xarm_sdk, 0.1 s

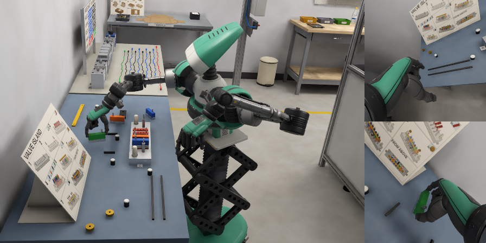R 599 -61 79, 1 1 -100, 100 -5 1, 48, tips 15 4 125, 15 89 126, 6 45 62, -10 42 56, -22 42 51. L 380 423 222, 0 0 -100, -100 -1 0, 59, tips 15 3 125, 15 -97 125, 6 -44 74, -10 -40 66, -21 -39 59. Base. Camera 964 1438 897, -42 -79 -44, -89 44 7
right.set_servo_cartesian([598.8, -61.2, 78.9, 179.7, -0.4, 87.2])
right.set_gripper_position(427)
right.move_thumb(14.9, 4.1, 124.5)
right.move_index(14.8, 89.4, 125.7)
right.move_middle(6.5, 45.3, 62.5)
right.move_ring(-10.1, 42.1, 56.0)
right.move_little(-21.8, 41.8, 50.9)
left.set_servo_cartesian([379.6, 423.4, 222.2, -180.0, 0.0, -89.7])
left.set_gripper_position(523)
left.move_thumb(15.2, 3.4, 124.5)
left.move_index(14.8, -97.4, 125.4)
left.move_middle(6.3, -43.9, 74.2)
left.move_ring(-10.1, -40.2, 66.1)
left.move_little(-21.1, -39.3, 59.2)
base.move(0.0, 0.0, 0.0)

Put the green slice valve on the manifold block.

right.set_servo_cartesian([576.7, -62.6, 83.4, 180.1, -0.9, 103.4])
right.set_gripper_position(290)
right.move_thumb(15.8, 23.2, 123.8)
right.move_index(15.8, 71.6, 125.7)
right.move_middle(6.5, 44.5, 63.0)
right.move_ring(-10.6, 41.6, 56.7)
right.move_little(-21.4, 41.8, 50.8)
left.set_servo_cartesian([379.6, 423.7, 222.0, -180.0, 0.0, -89.7])
left.set_gripper_position(519)
left.move_thumb(15.4, 3.2, 124.7)
left.move_index(14.9, -97.5, 126.0)
left.move_middle(6.3, -43.9, 74.3)
left.move_ring(-10.1, -40.3, 65.2)
left.move_little(-20.8, -39.4, 59.4)
base.move(0.1, 0.2, 0.0)
